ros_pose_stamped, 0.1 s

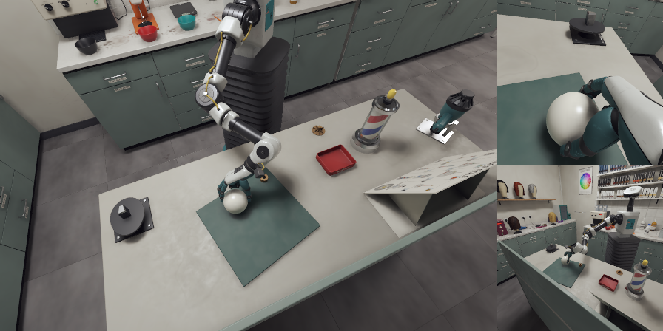R 262 -730 60, 15 -39 -91, -93 -37 1, 80, tips 15 0 125, 24 96 126, 6 94 126, -9 40 59, -21 39 54. Base. Camera 503 -1049 841, -28 50 -82, 90 44 -4
pose: {position: {x: 0.2623, y: -0.7297, z: 0.0599}, orientation: {x: 0.809, y: -0.547, z: 0.178, w: 0.123}}
gripper: {position: 0.0802}
thumb: {thumb_x: 0.0152, thumb_y: -0.0005, thumb_z: 0.1250}
index: {index_x: 0.0242, index_y: 0.0956, index_z: 0.1256}
middle: {middle_x: 0.0063, middle_y: 0.0939, middle_z: 0.1256}
ring: {ring_x: -0.0094, ring_y: 0.0398, ring_z: 0.0595}
little: {little_x: -0.0208, little_y: 0.0392, little_z: 0.0539}
base: {forward: 0.0000, left: 0.0000, turn_left: 0.000}

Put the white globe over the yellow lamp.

pose: {position: {x: 0.2628, y: -0.7296, z: 0.0629}, orientation: {x: 0.810, y: -0.545, z: 0.178, w: 0.123}}
gripper: {position: 0.0653}
thumb: {thumb_x: 0.0154, thumb_y: 0.0127, thumb_z: 0.1260}
index: {index_x: 0.0236, index_y: 0.0876, index_z: 0.1266}
middle: {middle_x: 0.0064, middle_y: 0.0871, middle_z: 0.1256}
ring: {ring_x: -0.0095, ring_y: 0.0399, ring_z: 0.0582}
little: {little_x: -0.0206, little_y: 0.0397, little_z: 0.0521}
base: {forward: 0.0001, left: 0.0001, turn_left: 0.000}
